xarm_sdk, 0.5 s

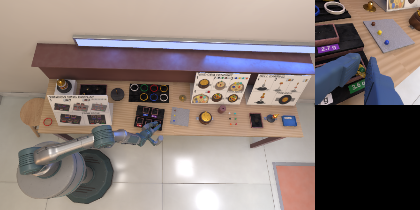R 420 -662 64, 63 -50 -59, -62 -79 0, 14. Base. Camera -13 -637 1630, 36 0 -93, 11 -99 4
arm.set_servo_cartesian([419.6, -662.1, 63.9, 179.9, -53.9, -38.1])
arm.set_gripper_position(132)
base.move(0.0, 0.0, 0.0)

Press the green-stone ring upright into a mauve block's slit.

arm.set_servo_cartesian([423.7, -660.1, 63.8, 179.6, -53.8, -37.9])
arm.set_gripper_position(93)
base.move(0.0, -0.1, 0.0)
